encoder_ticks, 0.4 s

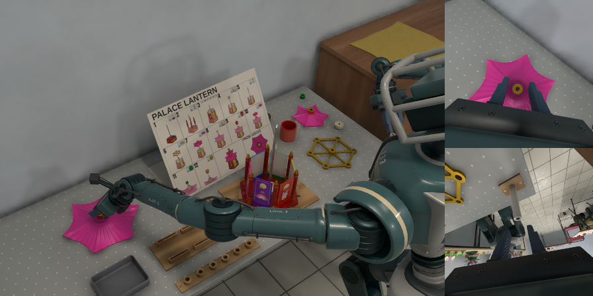R joints 92 78 -102 103 -59 109 -129, 278 -366 127, -63 28 -72, -40 -92 0, 34. L joints 84 42 -108 37 86 -34 -152, 707 522 67, 62 25 -74, 37 -93 -1, 41. Torso joints 323. Base. Camera -202 918 1175, 52 -52 -68, -69 -72 2
3097,2939,883,3217,1379,3288,581,34,3007,2522,819,2472,3023,1660,317,41,323,0,0,2048

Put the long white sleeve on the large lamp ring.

3096,2934,866,3214,1370,3272,573,34,3003,2519,819,2467,3024,1662,316,41,325,0,0,2048
